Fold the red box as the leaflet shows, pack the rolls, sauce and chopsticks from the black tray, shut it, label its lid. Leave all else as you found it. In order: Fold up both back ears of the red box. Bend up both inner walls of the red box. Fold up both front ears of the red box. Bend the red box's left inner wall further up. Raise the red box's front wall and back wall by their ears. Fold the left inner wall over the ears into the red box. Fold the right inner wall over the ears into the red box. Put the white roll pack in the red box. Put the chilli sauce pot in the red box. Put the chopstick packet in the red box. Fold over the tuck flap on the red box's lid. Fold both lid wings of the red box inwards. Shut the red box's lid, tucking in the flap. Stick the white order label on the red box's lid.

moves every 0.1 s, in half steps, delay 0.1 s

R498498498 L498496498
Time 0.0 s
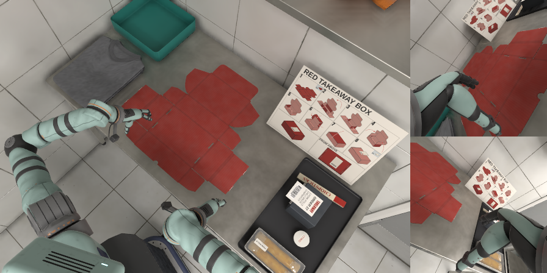C567 R505741286500600500582500558080t513490603i518589604m503590605e535674220 L442754367500600500418500442081t513510603i518411604m503411605e355730334

B501504502
B503513508
B505525515
R494498507 B507538522
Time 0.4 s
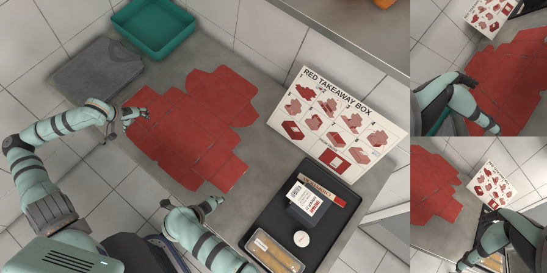C567 R503741289500600501581500559080t513490603i518589604m503590605e534674224 L439753369500600500419500441081t513510603i518411604m503411605e353730335

B508548528
B510555533
B511560535
L499496496 B510561536
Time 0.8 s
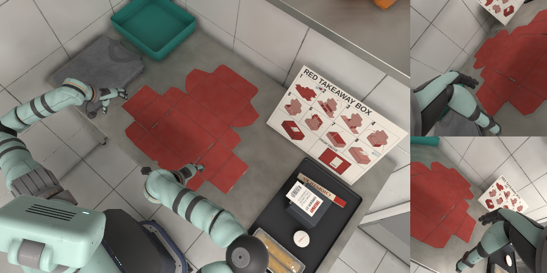C567 R489741313500600500576500565080t513490603i518589604m503590605e524674251 L419754388500600500424500435081t513510603i518411604m503411605e335730347

R501496494 B510559535
B510555533
B508548528
B506538522
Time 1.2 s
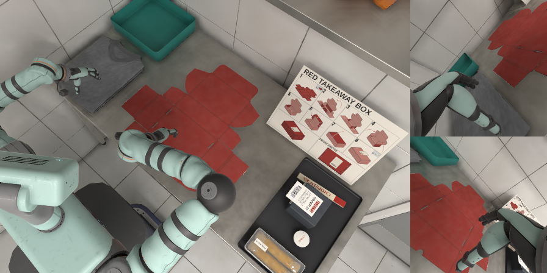C567 R465741346500600500568500574080t513490603i518589604m503590605e509674284 L386754412500600499432500426081t513510603i518411604m503411605e310730360

B505526516
B503513508
hold
hold
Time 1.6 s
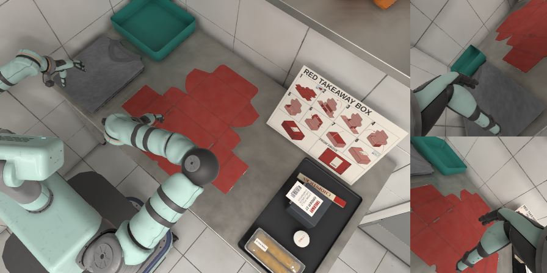C567 R455741356500600500565500576080t513490603i518589604m503590605e501674299 L374754419500600499435500424081t513510603i518411604m503411605e298730365

hold
hold
hold
hold
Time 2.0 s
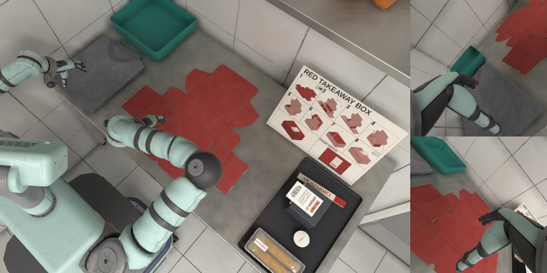C567 R456741356500600500565500576080t513490603i518589604m503590605e501674299 L375753418500600500435500424081t513510603i518411604m503411605e298730365

hold
hold
hold
Li499500500m500507500
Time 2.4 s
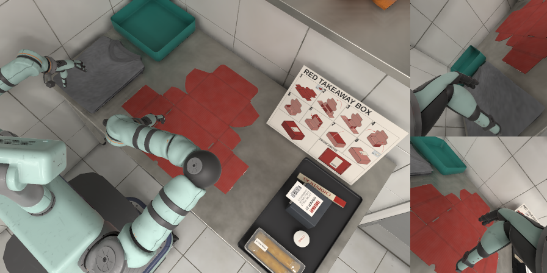C567 R456741356500600500565500576080t513490603i518589604m503590605e501674299 L375754418500600500435500424081t513510603i518411604m503411605e298730365

Li497500500m500525495
Li496500500m501544478
Li496500500m502543461
Lm501525464
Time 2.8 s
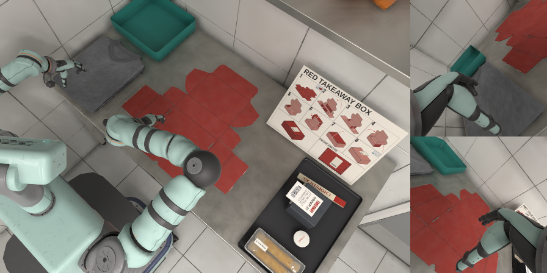C567 R456741356500600500565500576080t513490603i518589604m503590605e501674299 L375754418500600500435500424068t513510603i515411604m505447592e298730365

Lm501508482
Lm500502492
Lm500501497
hold
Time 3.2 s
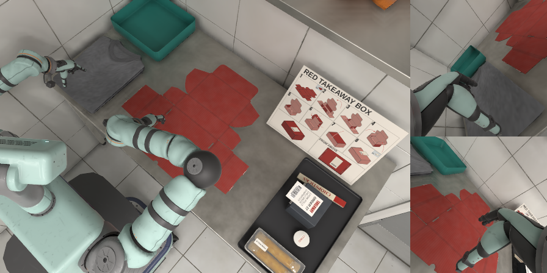C567 R456741356500600500565500576080t513490603i518589604m503590605e501674299 L375754418500600500435500424060t513511603i513412604m505463564e298730365

Ri499500500m500493500
Ri497500500m500474495
Ri496500500m501456478
Ri496500500m502457461
Rm501475464
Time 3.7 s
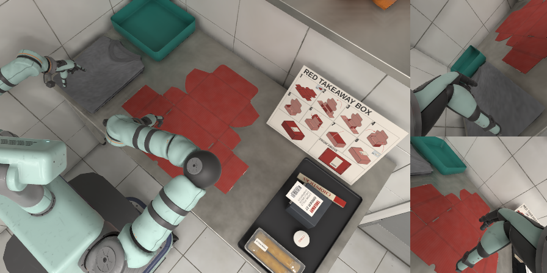C567 R456741356500600500565500576073t513490603i515589604m504562599e501674299 L375754418500600500435500424060t513511603i513412604m505464563e298730365

Rm501492483
Rm500498494
Rm500499497
hold
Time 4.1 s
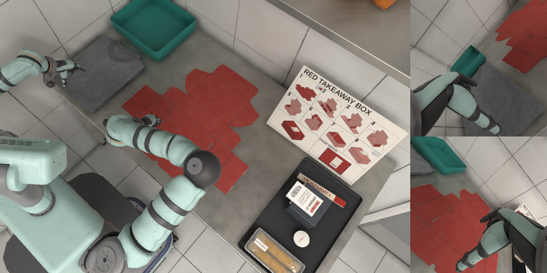C567 R456741356500600500565500576061t513490603i513589604m505537566e501674299 L375754418500600500435500424060t513511603i513412604m505464563e298730365

R498498500500500502500m500500498
R495504503501498506500
R490510506500498510500
R487514512499498516500e507520504
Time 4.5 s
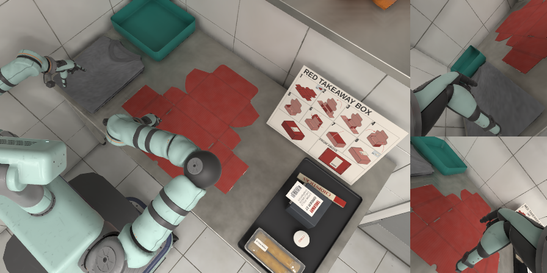C567 R455741356498600500564501576061t513489603i513589604m505536563e501675299 L375754418500600500435500424060t513511603i513412604m505464563e298730365

R482520517499496522500e507524504
R477524522500496529500e511534505
R472526527500496537500e516546503
R469526530503498544500e518552500
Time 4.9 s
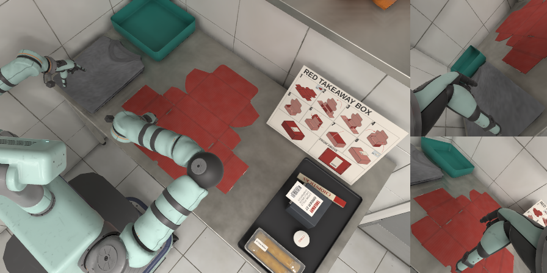C567 R451746360482598498562513578061t513489603i513589604m505536563e503681300 L375754418500600500435500424060t513511603i513412604m505464563e298730365

R468526534504500548500e518562500
R467526538506502555500e516568500
R470522545509506561500e518574494
R477516550512510566500e517582489
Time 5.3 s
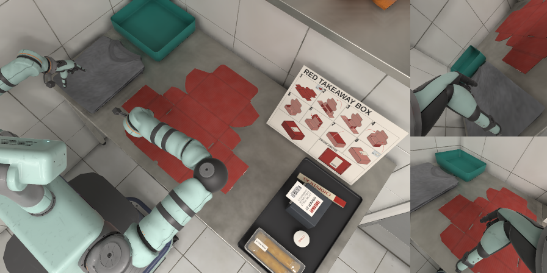C567 R443752369449586500553532579061t513489603i513589604m505536563e507693300 L375754418500600500435500424060t513511603i513412604m505464563e298730365

R486512554516516569500e516588485
R502510558519522574500e513594480
R525504563522530578500e510598474
R553502565525540581500e505600468
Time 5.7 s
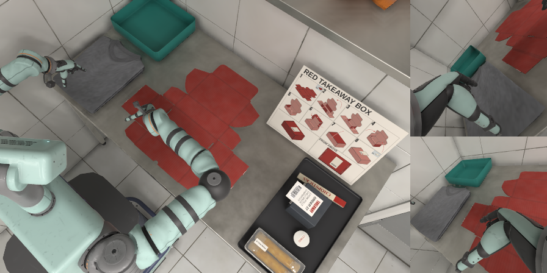C567 R438755382414549515541548578061t513489603i513589604m505536563e510711297 L375754418500600500435500424060t513511603i513412604m505464563e298730365

R587500562526552586500e498602463
R626494560524566595500e493598459
R658488553517576602500e487584464
R671484542508576604500e485562476
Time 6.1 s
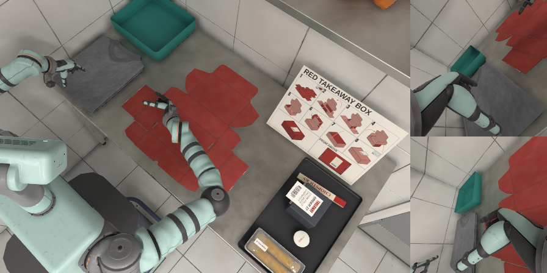C567 R456752397416485552534559573061t513489603i513589604m505536563e510731290 L375754418500600500435500424060t513511603i513412604m505464563e298730365

R667482533500568602500e486536489
R653484523496560602500e488520499
R641494512494556603500e491514504
R631510502493554605500e492508507
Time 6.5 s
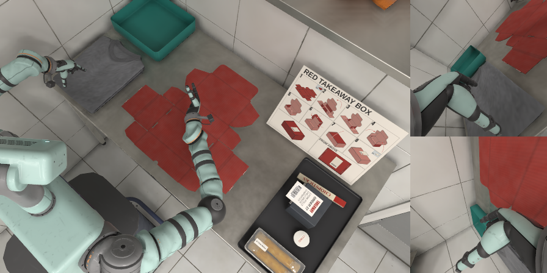C567 R489748405472444578518577562061t513489603i513589604m505536563e508740286 L375754418500600500435500424060t513511603i513412604m505464563e298730365

R622526494493552605500e492506508
R606542484494550603500e490506508
R587556476494546603500e490506506
R564564471494544603500e492504507
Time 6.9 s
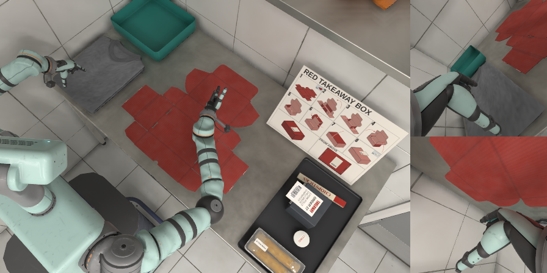C567 R520753406546455577479579558061t513489603i513589604m505536563e506742287 L375754418500600500435500424060t513511603i513412604m505464563e298730365

R542570468492542603500e492504507
R521570468492538601500e492504507
R500564471493532597500e492502507
R481556473494528595500e492502507
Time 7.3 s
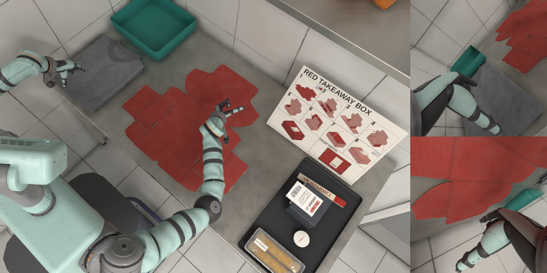C567 R533770399582512556447551567061t513489603i513589604m505536563e505744287 L375754418500600500435500424060t513511603i513412604m505464563e298730365

R468546477494524591500e494502507
R457532482495522587500
R452518485496518583500
R451504489499514580500
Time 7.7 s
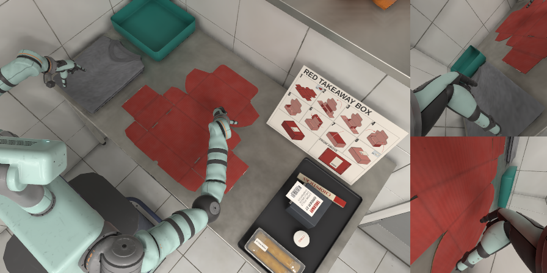C567 R528784393563567538439513578061t513489603i513589604m505536563e504745288 L375754418500600500435500424060t513511603i513412604m505464563e298730365

R455494490500512576500
R462484486499512571500
R478474479498512567500
R511466461491514558500
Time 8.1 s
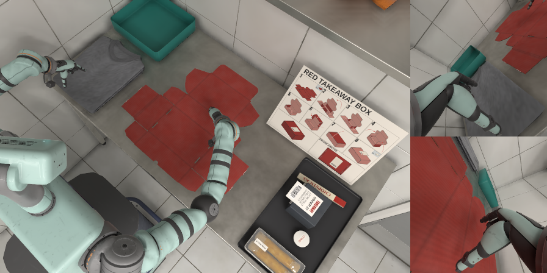C567 R516786391513594532453477585061t513489603i513589604m505536563e503746288 L375754418500600500435500424060t513511603i513412604m505464563e298730365

R552470442484518535500
R578480433477518511500e528486473
R582488434476518497500e521490480
R573492440478516489500e516490481
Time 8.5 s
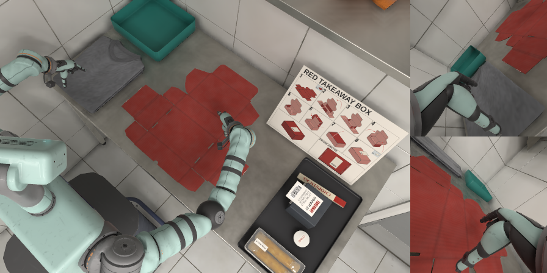C567 R521781382489596524470474592061t513489603i513589604m505536563e508744283 L375754418500600500435500424060t513511603i513412604m505464563e298730365

R558490451482512488500e513488487
R538494467488510491500e508492493
R520496484e504496499
hold
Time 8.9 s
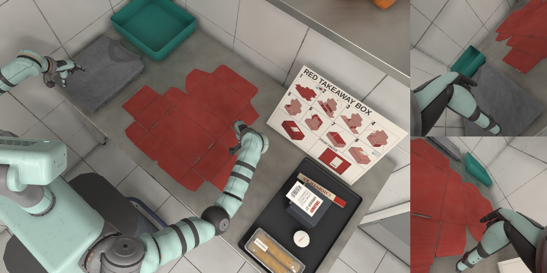C567 R536779370497599510479489597061t513489603i513589604m505536563e511742279 L375754418500600500435500424060t513511603i513412604m505464563e298730365

hold
hold
hold
R499496496
L502498498t500498501i500502501
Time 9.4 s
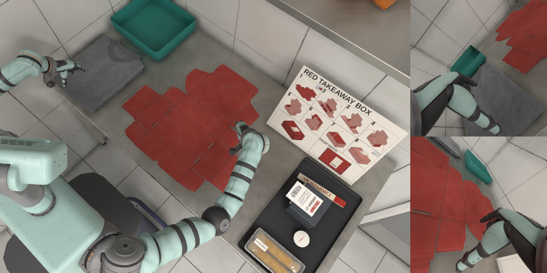C567 R538779369498600509481491598061t513489603i513589604m505536563e511742279 L375754418500600500435500424060t513511603i513412604m505464563e298730365

L520502500500506500500t500493501i500507500
L542508503500512498500t500490498i500512494
L568516507500520498500t500488494i500512490
L588522509502526498500i500511488e557520556
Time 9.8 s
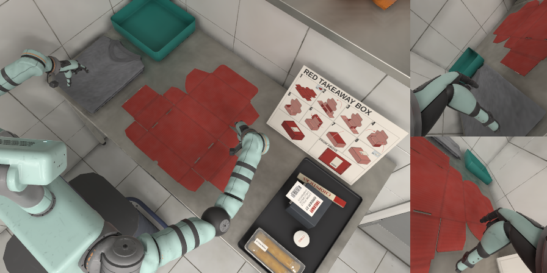C567 R537779369498600509481491598061t513489603i513589604m505536563e511742278 L379755419500600500432500427051t512506604i513421604m505464563e301730368

L598524511503528497500i500503494e570534554
L600524510501528496500t496502492i500503496e577538550
R498496498500500500500 L598522509501528496500i500502498e582540545
L598522509503528495500t499501488e586544537
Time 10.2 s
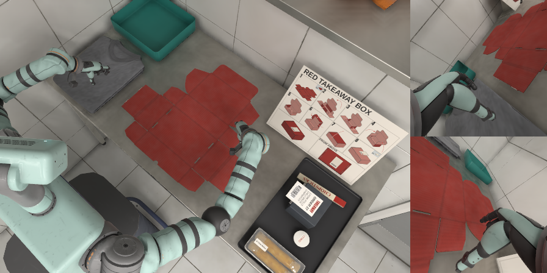C567 R538779369498600509481491598061t513489603i513589604m505536563e511742278 L397760421501600500420501440032t513491607i513430593m505464563e315735380

L598524509503530495500t500499493e592542530
L598524511503530497500t500497495e595536525
L600524510501528496500t500498500i500502500e600532522
L600524510501528496500t500493500i501508498m500500498
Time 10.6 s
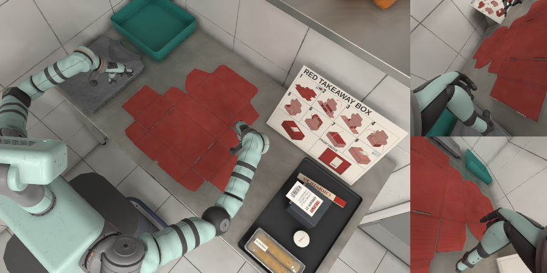C567 R537779369499600509481491598061t513489603i513589604m505536563e511742278 L421767425504600500408504461031t513492592i513432591m505464563e334743387

L598524509503530495500t500499500i500501500m500499500
L598524509503530495500t500500498i500497500m500500501
L598524509503528497500m500500501
L598524509503528497500
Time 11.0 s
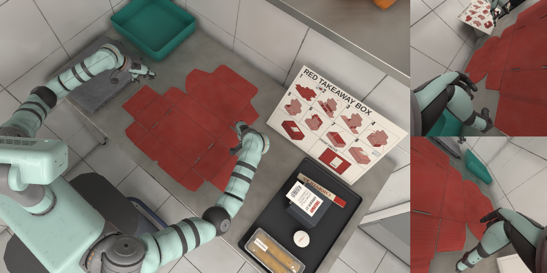C567 R538779369498600509481491598061t513489603i513589604m505536563e511742278 L443773427506600500402506482027t513489592i513435591m505463562e355747390

L594528510503526497500
L584534508503522497500
L554542504503514497500
L521546498502506498500
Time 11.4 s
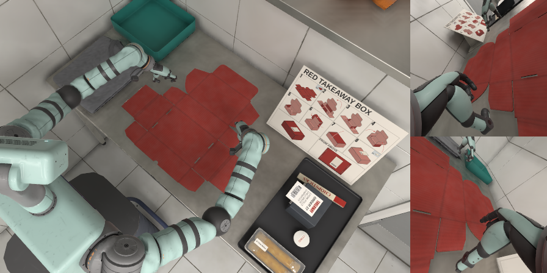C567 R538779369498600509481491598061t513489603i513589604m505536563e511742278 L463780430508600499400508502029t513489591i513432591m505463563e379744389

L503530497
hold
R498496498
hold
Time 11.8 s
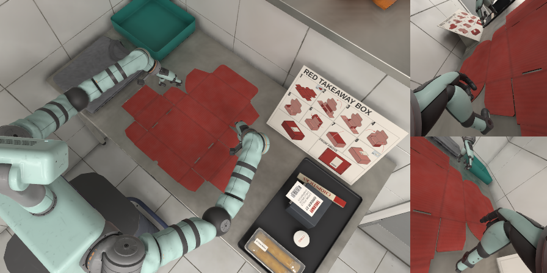C567 R538779369498600509481491598061t513489603i513589604m505536563e511742278 L466787430508600500400508505029t513489591i513432591m505463563e383745387

hold
hold
L497494497
L497492497
hold
